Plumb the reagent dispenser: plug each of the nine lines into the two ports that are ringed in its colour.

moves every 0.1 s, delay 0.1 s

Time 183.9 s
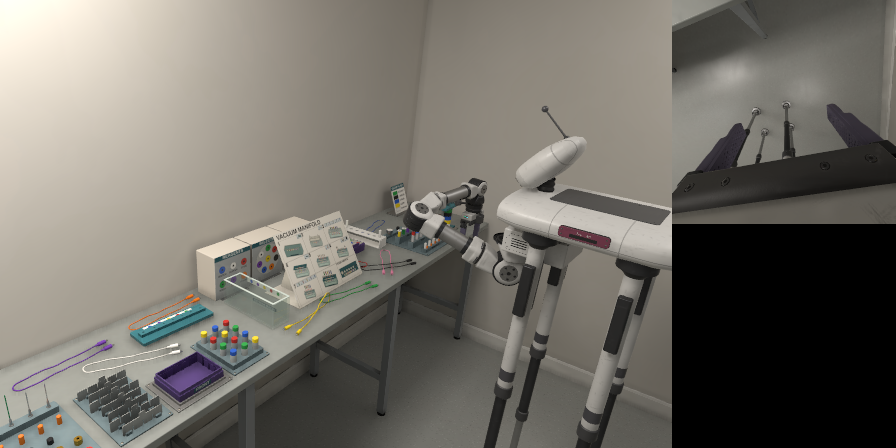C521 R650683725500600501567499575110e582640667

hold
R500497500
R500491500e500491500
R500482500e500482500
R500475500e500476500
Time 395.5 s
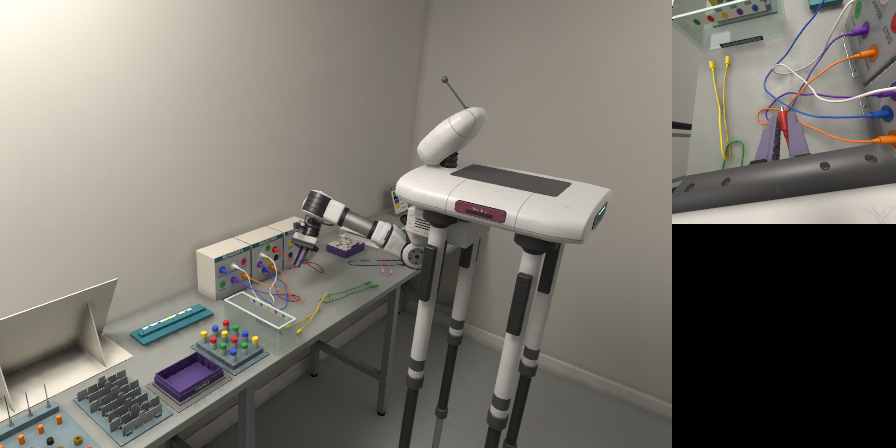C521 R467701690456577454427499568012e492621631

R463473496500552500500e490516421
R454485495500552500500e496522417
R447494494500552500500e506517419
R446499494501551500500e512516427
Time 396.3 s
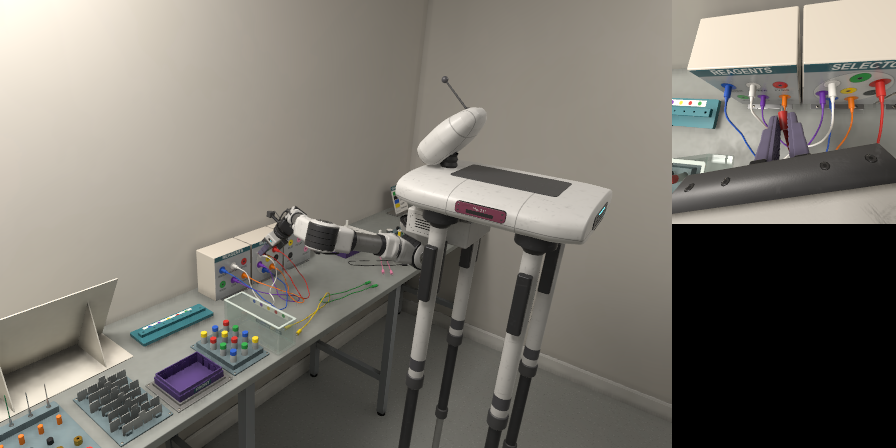C521 R431692684444576533552501585012e496634582

R481526509500508499500
R487528509
R493523506
R497516503
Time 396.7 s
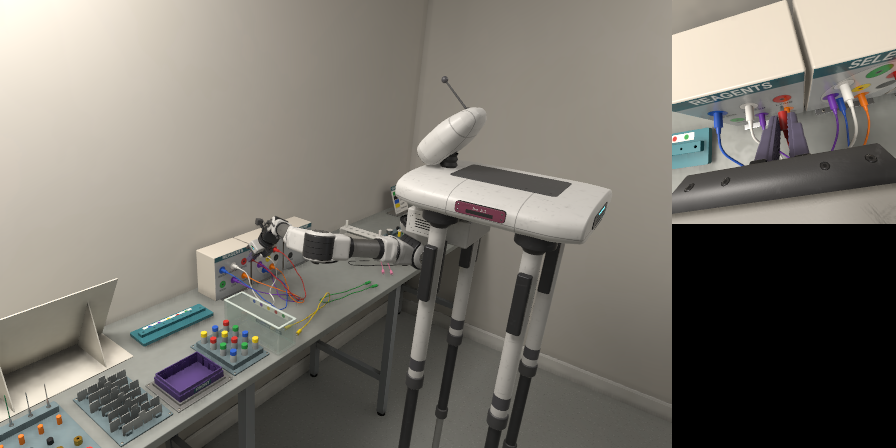C521 R424702687449576539561500579012e493641586

R499508501
hold
R500501500
hold
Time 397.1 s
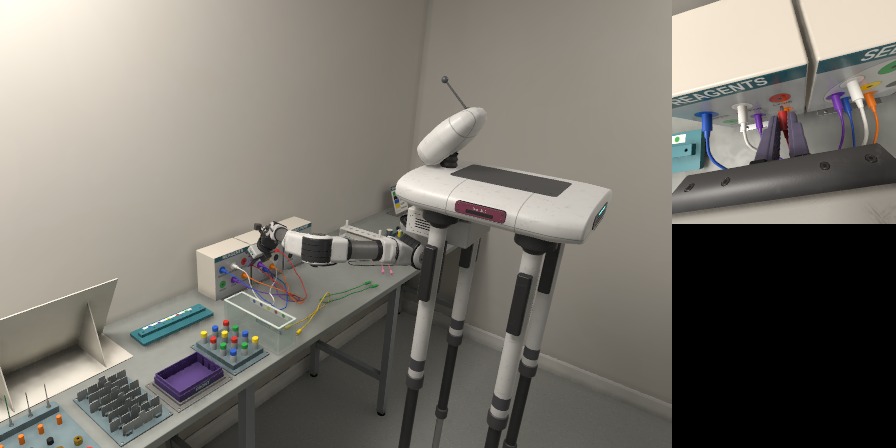C521 R423705687449576539561500579012e493642586

hold
R498499501
R497499503
R496499504
R496499503
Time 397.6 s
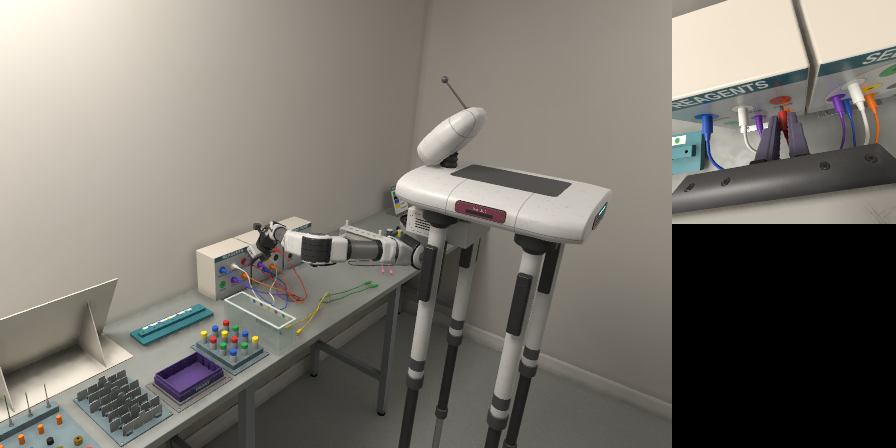C521 R422705688449576539561500579012e492642587

R495500503
R496500504
R496500504
R495500504
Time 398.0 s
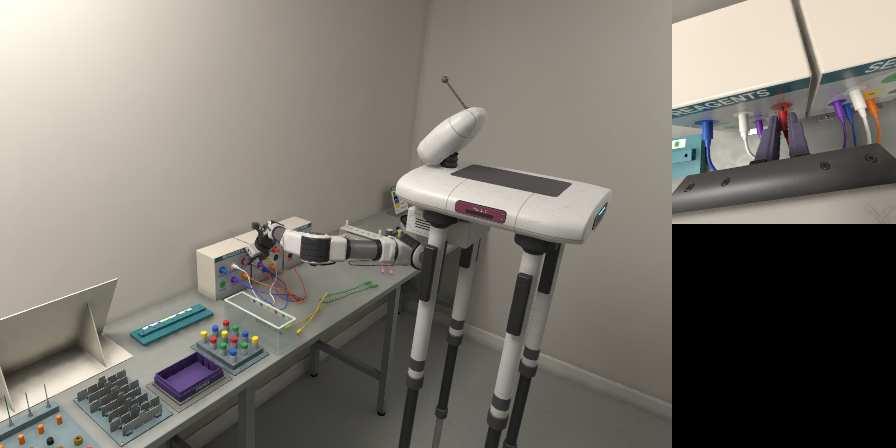C521 R420704689449577539561500579012e492642589

R494500504
R493501505
R492501506
R491501507
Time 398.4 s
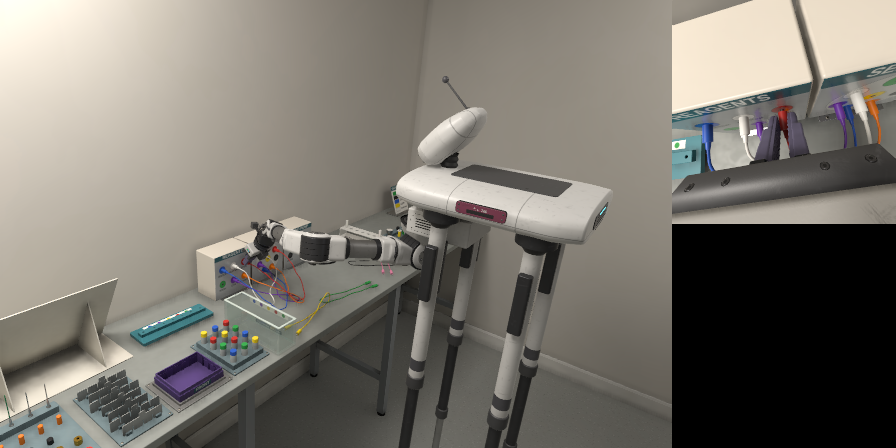C521 R420704690450577539561500579012e491643590

R490501508
R491501507
R499502501500500500500
R499501501501500501500
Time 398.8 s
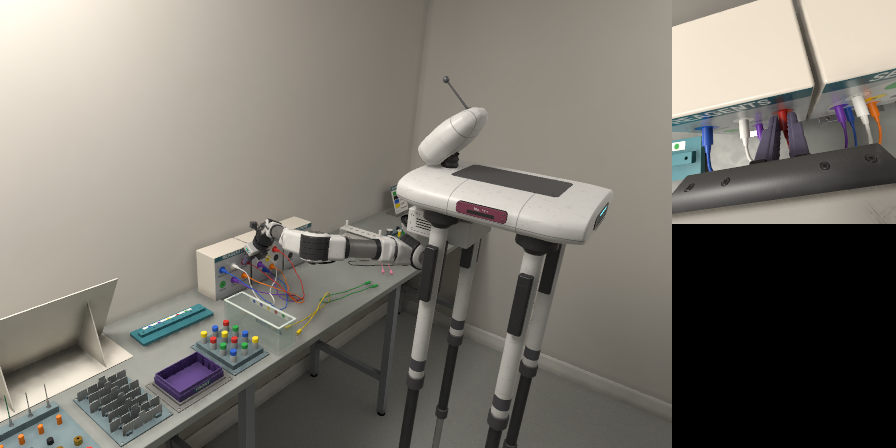C521 R419705690450578538561500579012e491643591

hold
hold
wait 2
R498500501501500501500
R499500501
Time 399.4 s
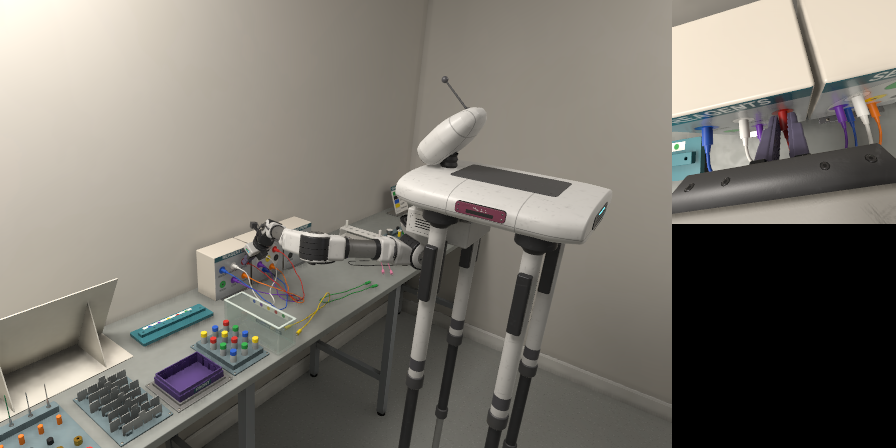C521 R419705690450577539561500579012e491643590

R499500500501500501514
R499500500500500501500
hold
hold
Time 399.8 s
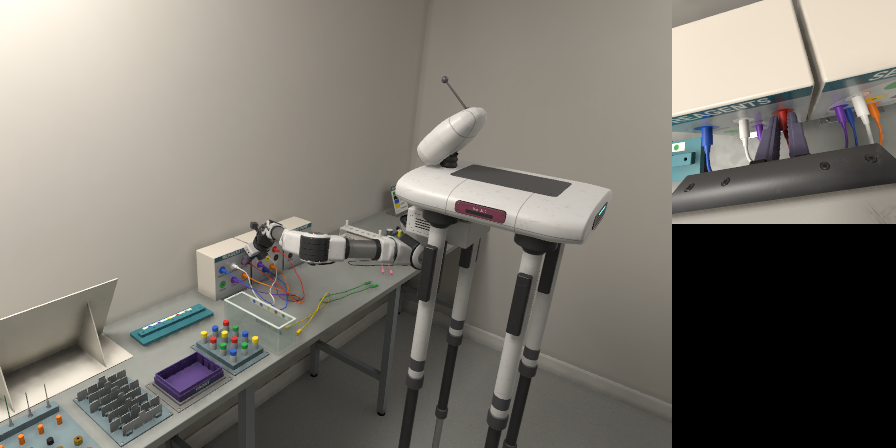C521 R419705690449576539561500579023e491643590

hold
hold
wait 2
R503496497500500500503
R508491494
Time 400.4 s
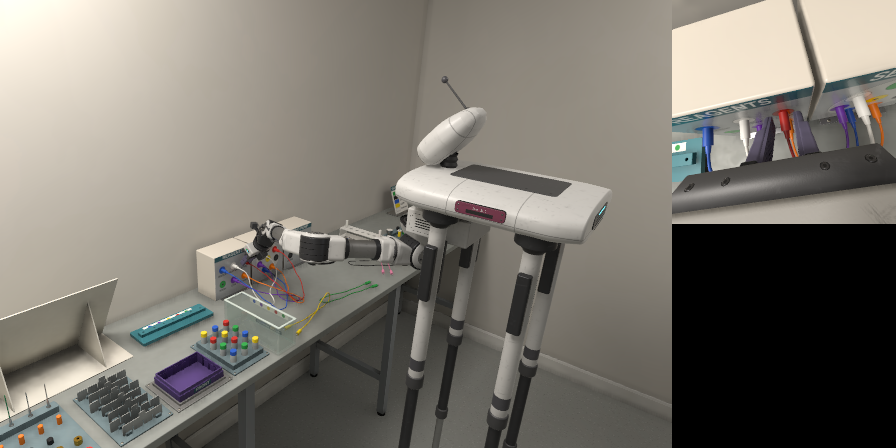C521 R419705690449576539561500579026e491642590

R516485492500497499500
R524483493499493498500
R536487501496485495500
R546494511494475491500
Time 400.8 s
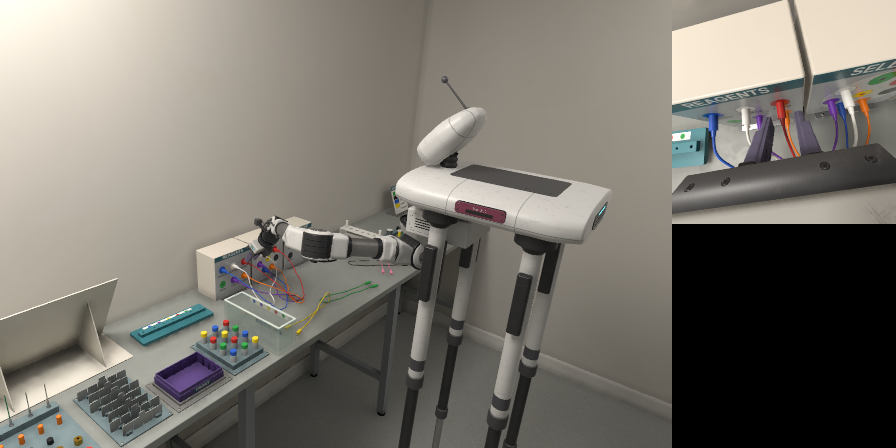C521 R427699688448578535555500583029e493635588

R555501523494466487500
R560505529495461485500
R562507532497458484500
R563507532499458483500
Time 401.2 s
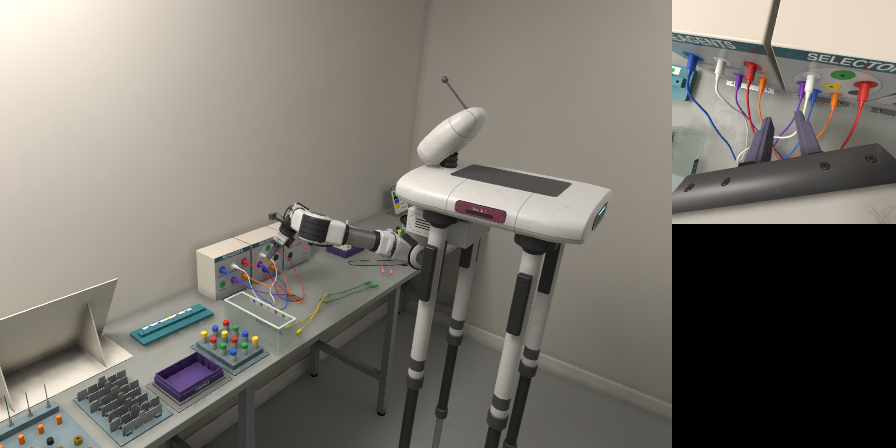C521 R449699698454589506510498600029e489631611

R564508532501458484500
R563508532503458486500
R563508532504458490500
R562508532504458494500
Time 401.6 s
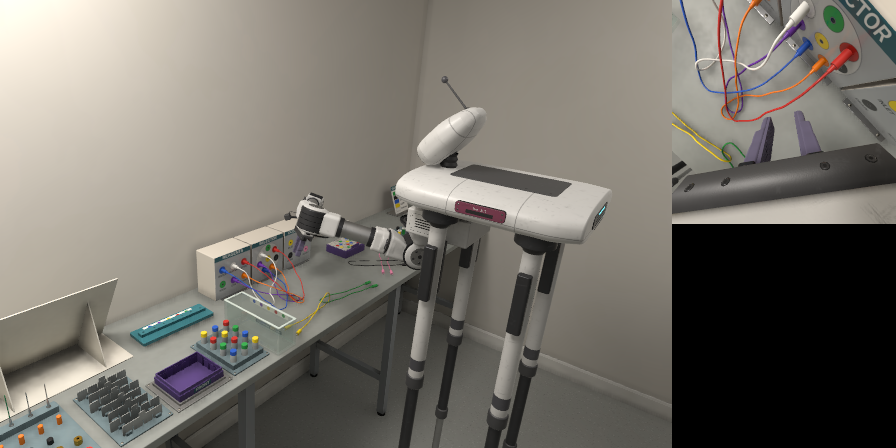C521 R474703713477597489451498587029e488635633

R562507532502458498500
R562507532501458500500
R563508531501458500500
R562508531501458500500
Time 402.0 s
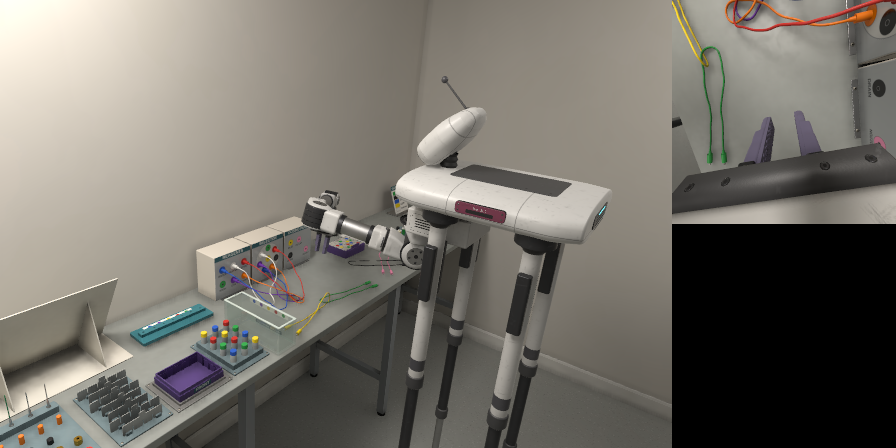C521 R500706728489598482411499545029e492638653

R562508531501458501500
R562508532501458501500
R562507532501457500500
R562507532501457500500
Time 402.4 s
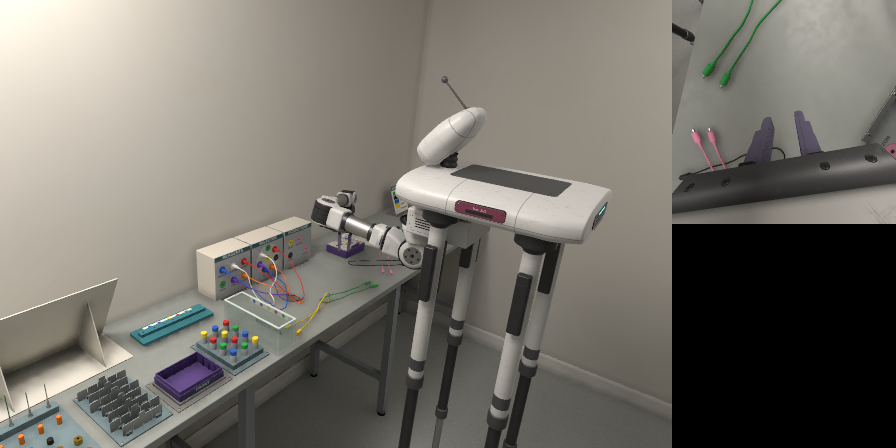C521 R525709742501598480401498487029e501641671

R562508531500458500500
R562508531499458499500
R562508532498458498500
R563508532498458497500
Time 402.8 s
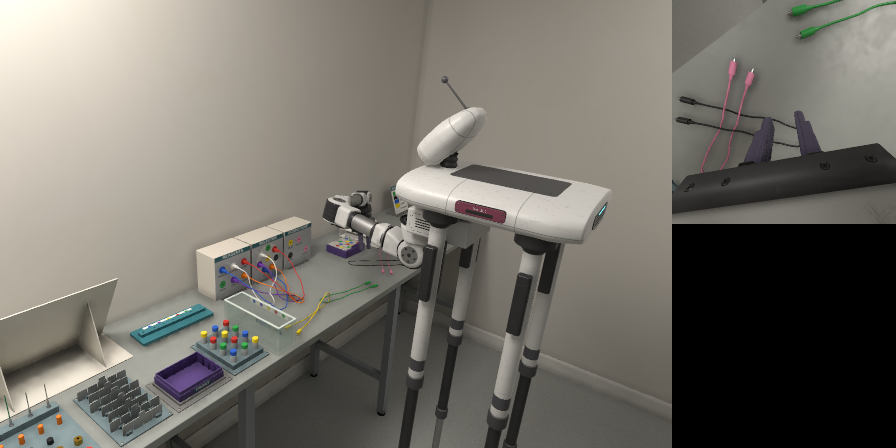C521 R550712757514598483426499432029e512645685

R563508531498458496500
R562507531499458496500
R559508530500459496500
R555507528501462496500
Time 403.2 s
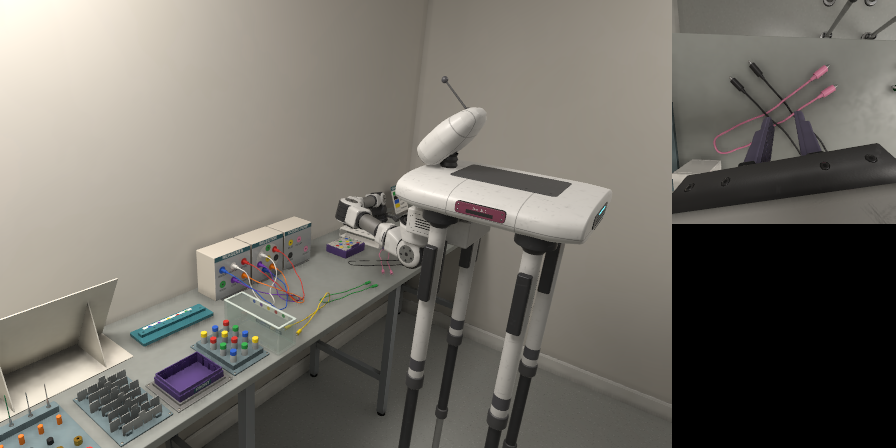C521 R575715771528596493477499403029e524648695

R542505522501471497500
R528503515501481498500
R513501508501490498500
R504500503501496499500
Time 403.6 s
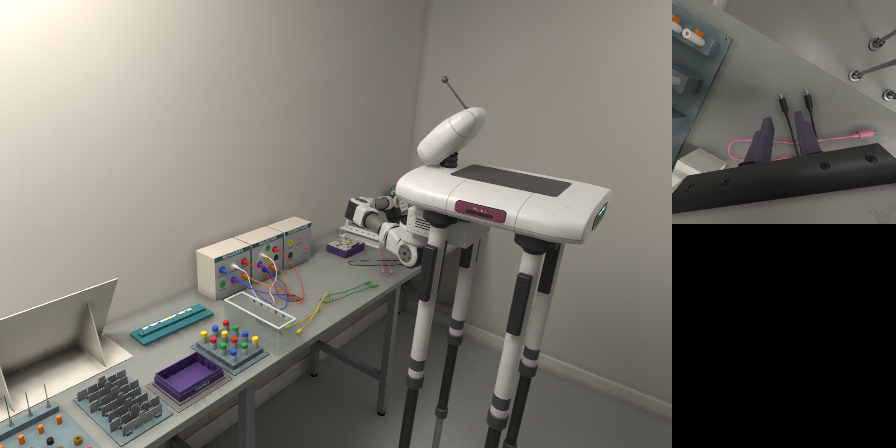C521 R590717780532595504514500401029e530649699

hold
hold
R501508499501501494500
R502517499501501486500
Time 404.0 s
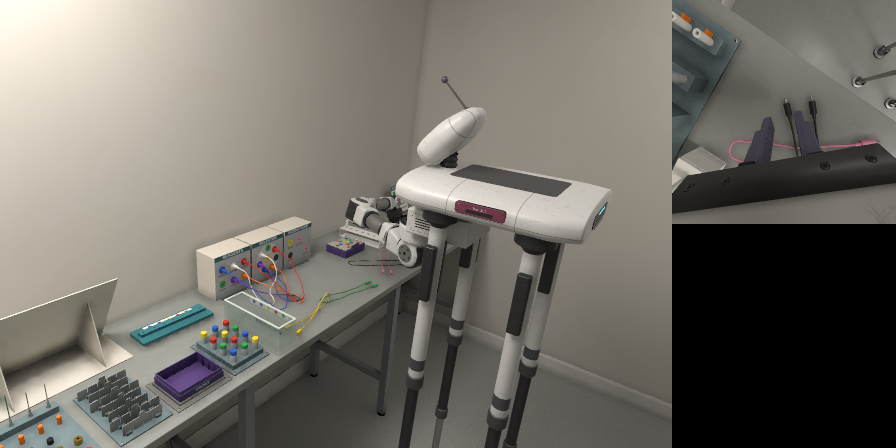C521 R591717781533594506515501401029e529650699

R503529499501501478500
R504533499502501475500
R504531498501501481500
R503523499501501490500
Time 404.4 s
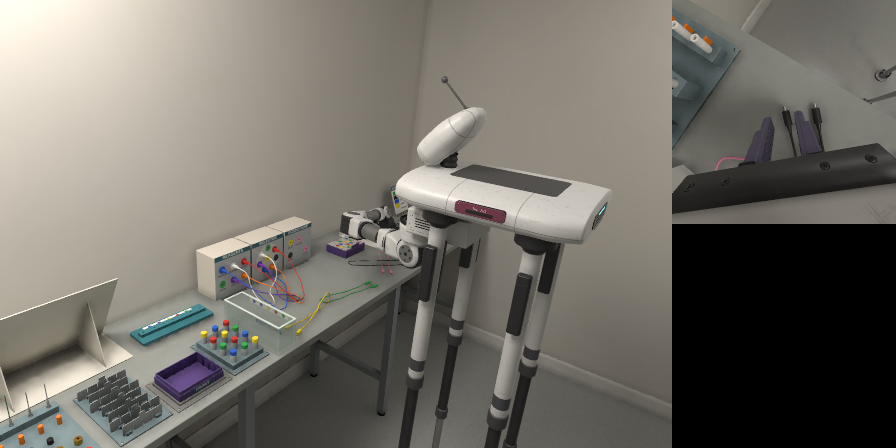C521 R592729780559580508514500401029e523669693

R502515499
R501509499500500499471
R499505500
hold
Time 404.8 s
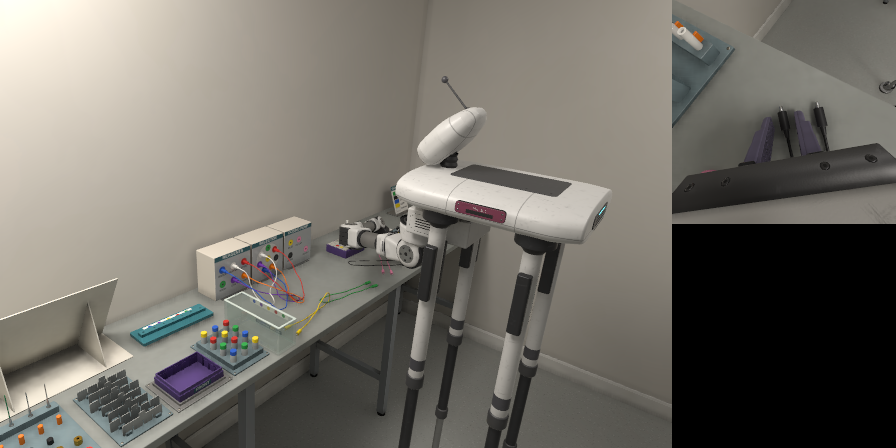C521 R592734780564577509513500401028e524673693

hold
hold
hold
hold
